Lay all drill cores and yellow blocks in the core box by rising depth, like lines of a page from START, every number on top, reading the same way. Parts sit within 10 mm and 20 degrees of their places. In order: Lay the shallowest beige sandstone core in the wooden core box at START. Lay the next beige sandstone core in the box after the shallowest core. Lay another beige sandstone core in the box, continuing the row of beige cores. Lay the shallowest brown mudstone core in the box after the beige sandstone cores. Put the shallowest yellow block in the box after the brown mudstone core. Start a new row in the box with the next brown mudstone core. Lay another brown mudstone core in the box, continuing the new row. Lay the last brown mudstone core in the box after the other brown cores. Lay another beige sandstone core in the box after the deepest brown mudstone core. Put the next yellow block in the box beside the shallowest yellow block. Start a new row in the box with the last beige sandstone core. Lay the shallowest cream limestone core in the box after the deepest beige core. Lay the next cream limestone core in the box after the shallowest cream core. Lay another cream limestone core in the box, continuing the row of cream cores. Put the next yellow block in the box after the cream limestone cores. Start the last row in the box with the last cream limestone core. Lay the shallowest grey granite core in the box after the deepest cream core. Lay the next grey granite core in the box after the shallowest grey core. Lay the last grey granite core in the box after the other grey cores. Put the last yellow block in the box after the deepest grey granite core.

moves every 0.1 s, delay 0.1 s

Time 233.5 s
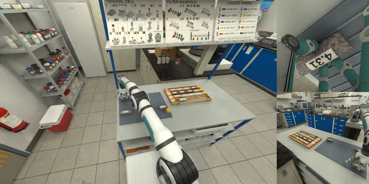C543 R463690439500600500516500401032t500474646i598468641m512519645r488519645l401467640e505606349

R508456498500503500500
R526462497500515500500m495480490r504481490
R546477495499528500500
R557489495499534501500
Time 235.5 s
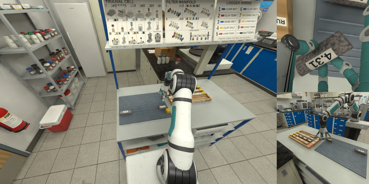C542 R575676430500600500424500565032t500473646i598468641m512519646r487519645l401467640e555569340

R559500495500537500500
R554499495500533499500
R546499495500529499500
R533499496500521499500
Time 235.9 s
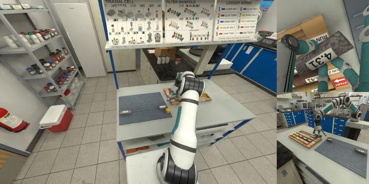C542 R599677428500600500468500595032t500473646i598468641m513518646r487519645l401467640e566574340

R521499497500513500500
R510498499500507500500
R502498499500502499500t500525485m500480491r500482492
hold
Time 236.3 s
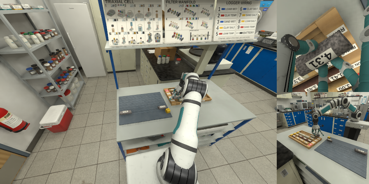C542 R608677428499600500486500599032t500473646i598468641m513518646r487519645l401467640e571577340

hold
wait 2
R498498499m501480491r499482492
hold
R498498499
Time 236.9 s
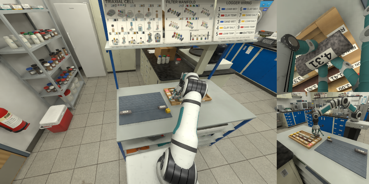C542 R607677428500600500485500599032t500473646i598468641m513518646r487518645l401467640e571577340

hold
hold
Rm501480491r498482493
B500497500
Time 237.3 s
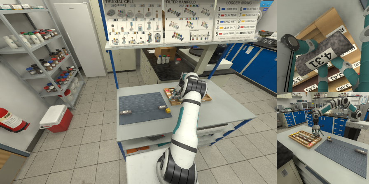C542 R607677428500600500485500599032t500473646i598468641m513518646r487518645l401467640e571576340

B500488500
B500474500
B499461500
R504500500500500501500 B499451500
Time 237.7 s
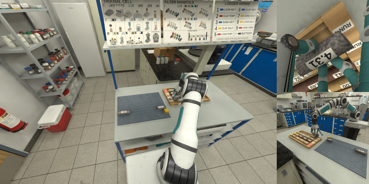C542 R608677428501600500485500599032t500473646i598468641m513518646r487518645l401467640e570576340

Rt500526485m502480492r497482493 B499445500
B499443500
B499446500
B499452500
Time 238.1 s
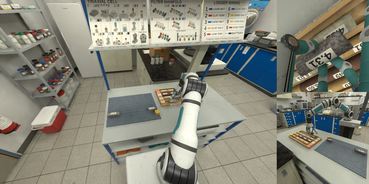C542 R607678428500600500485500599032t500473646i598468641m513518646r486518645l401467640e567577340

B499462500
B500474500
B500488500
Rm503480491r497482493
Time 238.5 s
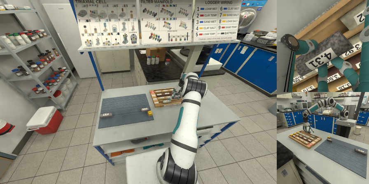C542 R606678428500600500485500599032t500473646i598468641m513518646r486518645l401467640e568577340

hold
hold
hold
hold
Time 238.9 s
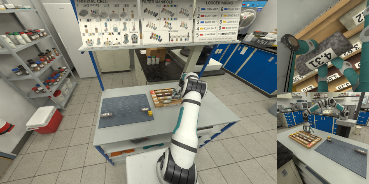C542 R607677428500600500485500599032t500473646i598468641m513518646r486518645l401467640e571576341

hold
Rm504480492r496482494
hold
hold
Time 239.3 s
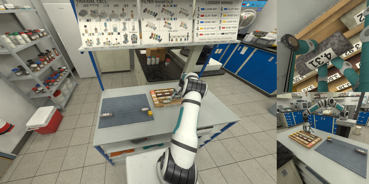C542 R607677428500600500485500599032t500473646i598468641m513518646r486518646l401467640e571577340

R501507499
R501516500499501500500
R498521500
R495521499499500499500
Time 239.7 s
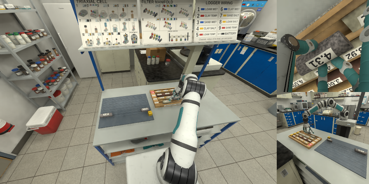C542 R607683428500600499486501599032t500473646i598468641m513518646r486518646l401467640e571579342

R492519498m504480492r495482492
R489517497500500500500
R487509496
R485501496
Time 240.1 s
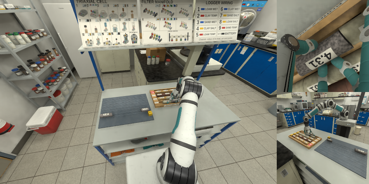C542 R604692428500600498486502599032t500473646i598468641m513518646r486518645l401467640e571583344

R482498497
R482498497
R482499497
R483499497
